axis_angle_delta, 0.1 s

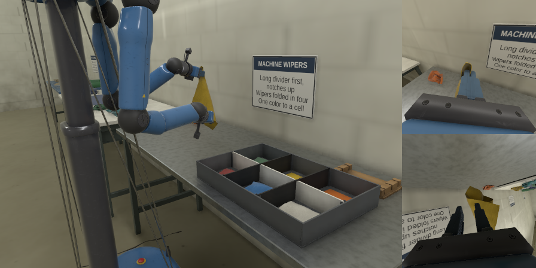R 442 19 172, 61 68 -41, -74 67 0, 28. L 527 183 378, 88 40 -24, 36 -91 -20, 2. Base. Camera -270 -1125 512, 49 82 -29, 85 -52 -5

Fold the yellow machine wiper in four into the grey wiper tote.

left position: 0.0 0.0 0.0; rotation: 0.98 0.18 0.12 0.1; gripper: 0.0
base: 0.0 0.0 0.0
